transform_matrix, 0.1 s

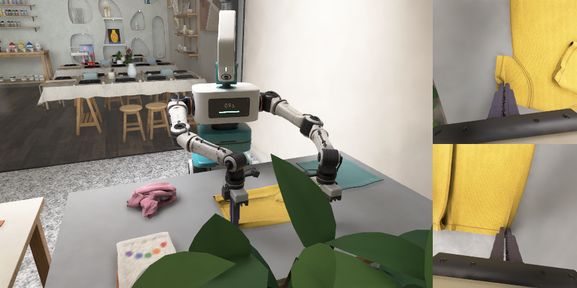R 614 -77 795, 2 1 -100, 99 15 2, 5. L 636 252 795, 2 0 -100, -99 -15 -2, 4. Base. Camera 1451 -295 1478, -91 16 -38, 17 98 0
right matrix: -0.152 0.988 0.022 0.614 0.988 0.152 0.009 -0.077 0.006 0.023 -1.000 0.795; gripper: 0.005
left matrix: 0.152 -0.988 0.017 0.636 -0.988 -0.152 0.002 0.252 0.000 -0.017 -1.000 0.795; gripper: 0.004
base: 0.000 0.000 0.000

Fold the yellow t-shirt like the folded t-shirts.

right matrix: -0.151 0.988 0.017 0.613 0.989 0.151 0.009 -0.078 0.006 0.018 -1.000 0.793; gripper: 0.006
left matrix: 0.153 -0.988 0.018 0.635 -0.988 -0.153 0.004 0.252 -0.001 -0.018 -1.000 0.794; gripper: 0.001
